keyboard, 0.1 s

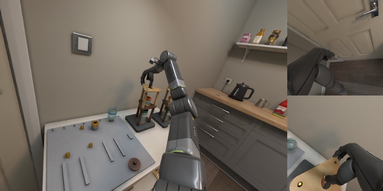R 66 207 706, 3 100 0, -67 1 74, 54, tips 18 8 125, 21 78 126, 3 77 126, -10 40 66, -22 40 59. L -441 115 0, 0 100 0, 92 0 -38, 96, tips 15 12 123, 21 -106 124, 4 -106 125, -13 -107 122, -28 -104 102. Base. Head -68 17. Camera 498, 9 38 92, 97 -23 0

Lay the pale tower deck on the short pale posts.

R> a1 f2 x15
